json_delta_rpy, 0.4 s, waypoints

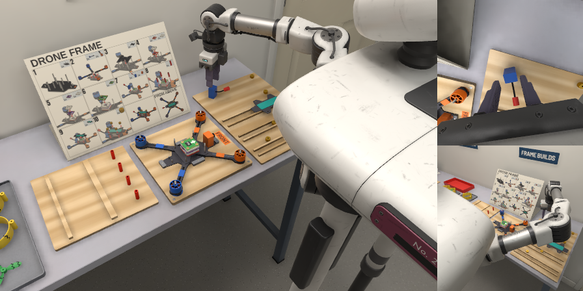R 830 -100 78, 0 0 -100, 50 -87 0, 38. Base. Camera -48 486 800, 58 -41 -70, -56 -83 2

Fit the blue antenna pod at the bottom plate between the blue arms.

{"arm": {"position": {"x": -1.2, "y": -0.5, "z": -40.3}, "rotation": {"roll": 0.0, "pitch": 0.0, "yaw": 0.3}, "grip": 0.17}, "base": {"forward": -0.7, "left": -0.1, "turn_left": 0.0}}
